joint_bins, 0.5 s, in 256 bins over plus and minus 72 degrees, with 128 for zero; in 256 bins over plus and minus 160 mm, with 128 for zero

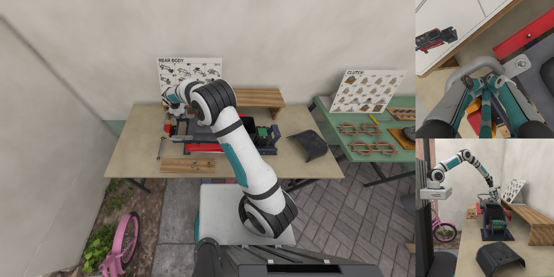R joints -36 48 79 -22 37 -129, 670 378 198, 38 0 -93, -93 -2 -38, 8, tips 0 -9 146, 8 -4 146, 10 8 147, -6 14 146, -11 -3 147. Torso joints 713. Base. Head 0 57. Camera 13 189 906, 54 0 -84, 0 -100 0

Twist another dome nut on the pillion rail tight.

128 128 128 128 128 226 0 128 128 128 130 130 129 125 129 128 126 126 128 128 127 128 128 128 128 128 128 128
